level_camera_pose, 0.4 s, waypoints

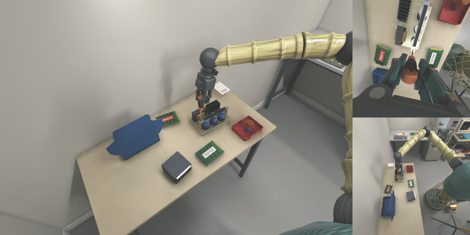R 79 674 670, -11 99 -3, 48 3 -88, 31. Base. Camera 970, -7 77 63, 100 9 0
R520668417489599497548503412031 B500500500

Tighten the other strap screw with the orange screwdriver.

R520662418489599492581504441000
